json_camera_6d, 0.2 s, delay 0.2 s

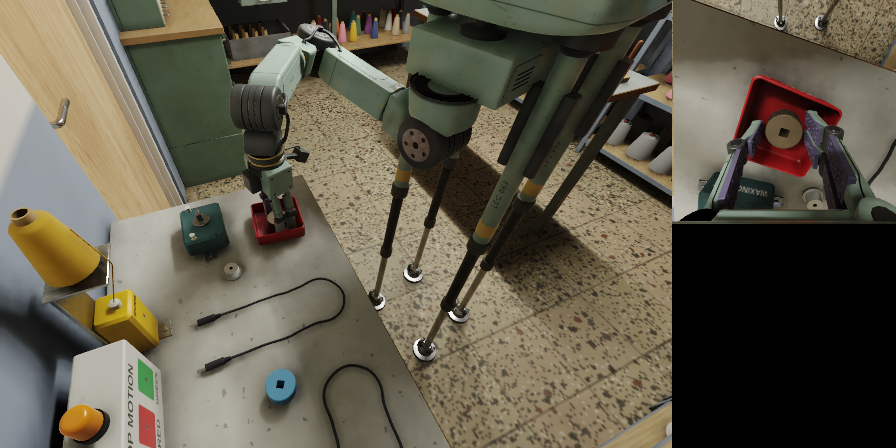R -124 -15 693, -1 67 74, 63 57 -52, 52. Base. Camera 530, 1 -67 -74
{"arm": {"position": [-0.124, -0.015, 0.693], "rotation": [0.774, -0.463, 0.433, 0.634, 0.575, -0.518], "gripper": 0.052}, "base": [0.000, 0.000, 0.000]}

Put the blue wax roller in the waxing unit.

{"arm": {"position": [-0.124, -0.025, 0.683], "rotation": [0.773, -0.462, 0.434, 0.634, 0.574, -0.518], "gripper": 0.052}, "base": [0.000, 0.000, 0.000]}
